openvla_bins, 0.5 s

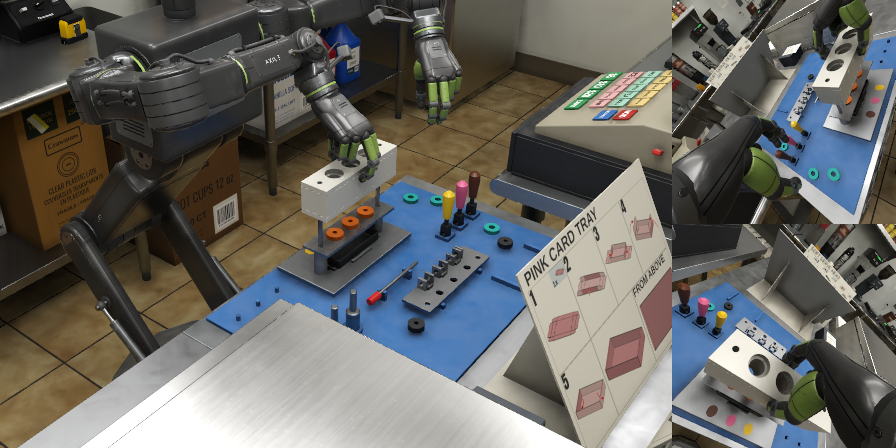R 28 -101 1447, -2 84 54, 79 34 -51, 50, tips 15 13 124, 24 78 125, 6 78 126, -10 42 56, -22 42 51. L 183 -226 1607, -1 84 54, -30 -52 80, 55, tips 15 -12 125, 24 -82 125, 6 -82 125, -10 -40 66, -21 -39 60. Base. Camera 908, 0 -84 -55

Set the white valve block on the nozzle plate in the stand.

128 162 150 128 128 128 93 128 128 128 128 128 128 128 128 128 128 128 128 128 128 128 128 128 128 128 128 128 147 128 128 128 128 128 128 128 128 128 128 128 128 128 128 128 128 128 128
